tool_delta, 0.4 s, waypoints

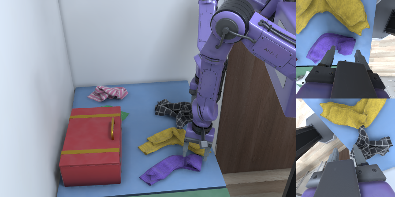R 200 771 1041, 0 100 1, -92 0 39, 48. L 156 835 842, -9 100 1, 97 9 -23, 64. Base. Camera 890, -1 57 82, 100 2 0

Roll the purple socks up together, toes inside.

R501500500500500500500 L500502533504500497500 B500500500
